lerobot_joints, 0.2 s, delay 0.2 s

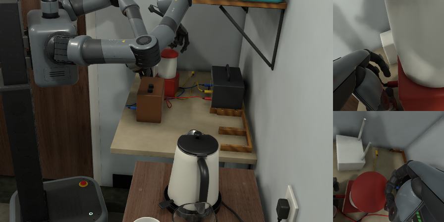R joints 82 57 -54 92 -96 85 -153, 550 -58 221, -18 -9 -98, 88 42 -20, 0, tips 17 39 107, 24 50 109, 6 44 69, -15 74 121. L joints 112 22 -108 97 -98 95 -5, 475 15 39, 37 4 -93, -24 -96 -14, 11, tips 17 -27 107, 26 -66 109, 6 -43 74, -13 -40 67. Torso joints 578. Base. Camera -43 -1591 798, 31 82 -48, 94 -33 5
{"right_j1.pos": 81.7, "right_j2.pos": 56.9, "right_j3.pos": -54.0, "right_j4.pos": 92.2, "right_j5.pos": -96.4, "right_j6.pos": 84.8, "right_j7.pos": -153.4, "right_grip.pos": 0, "right_thumb_x.pos": 16.7, "right_thumb_y.pos": 39.4, "right_thumb_z.pos": 107.2, "right_index_x.pos": 24.2, "right_index_y.pos": 49.9, "right_index_z.pos": 108.5, "right_middle_x.pos": 5.6, "right_middle_y.pos": 44.2, "right_middle_z.pos": 69.1, "right_ring_x.pos": -15.0, "right_ring_y.pos": 74.1, "right_ring_z.pos": 120.6, "left_j1.pos": 111.6, "left_j2.pos": 21.7, "left_j3.pos": -108.5, "left_j4.pos": 96.6, "left_j5.pos": -97.8, "left_j6.pos": 95.1, "left_j7.pos": -5.4, "left_grip.pos": 12, "left_thumb_x.pos": 17.0, "left_thumb_y.pos": -27.1, "left_thumb_z.pos": 107.4, "left_index_x.pos": 25.7, "left_index_y.pos": -65.9, "left_index_z.pos": 108.7, "left_middle_x.pos": 5.6, "left_middle_y.pos": -43.5, "left_middle_z.pos": 74.4, "left_ring_x.pos": -13.1, "left_ring_y.pos": -40.3, "left_ring_z.pos": 66.6, "t1.pos": 578.2, "forward.pos": 0.0, "left.pos": 0.0, "turn_left.pos": 0.0}

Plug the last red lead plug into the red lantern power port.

{"right_j1.pos": 81.7, "right_j2.pos": 56.9, "right_j3.pos": -54.0, "right_j4.pos": 92.2, "right_j5.pos": -96.4, "right_j6.pos": 84.7, "right_j7.pos": -153.4, "right_grip.pos": 0, "right_thumb_x.pos": 17.1, "right_thumb_y.pos": 40.6, "right_thumb_z.pos": 106.4, "right_index_x.pos": 24.2, "right_index_y.pos": 48.3, "right_index_z.pos": 107.6, "right_middle_x.pos": 5.6, "right_middle_y.pos": 44.2, "right_middle_z.pos": 69.3, "right_ring_x.pos": -14.7, "right_ring_y.pos": 74.3, "right_ring_z.pos": 120.7, "left_j1.pos": 114.2, "left_j2.pos": 25.2, "left_j3.pos": -107.1, "left_j4.pos": 101.4, "left_j5.pos": -96.2, "left_j6.pos": 96.6, "left_j7.pos": -4.9, "left_grip.pos": 12, "left_thumb_x.pos": 16.8, "left_thumb_y.pos": -26.7, "left_thumb_z.pos": 107.4, "left_index_x.pos": 25.1, "left_index_y.pos": -65.9, "left_index_z.pos": 108.7, "left_middle_x.pos": 5.6, "left_middle_y.pos": -43.5, "left_middle_z.pos": 74.5, "left_ring_x.pos": -13.4, "left_ring_y.pos": -41.0, "left_ring_z.pos": 65.9, "t1.pos": 578.2, "forward.pos": 0.0, "left.pos": 0.0, "turn_left.pos": 0.0}
